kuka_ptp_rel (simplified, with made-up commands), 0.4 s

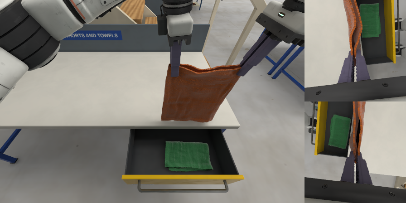R joints 85 50 -52 89 -86 115 -49, 483 -287 1119, 3 19 -98, 100 0 3, 5. L joints 100 -2 -73 65 -87 103 -21, 484 -72 1115, 3 -10 -99, -100 0 -3, 6. Torso joints 390. Base. Head 0 49. Camera 148 0 1356, 65 0 -76, 0 -100 0

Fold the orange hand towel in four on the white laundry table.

R: GRIP(4.0)
L: GRIP(0.1)
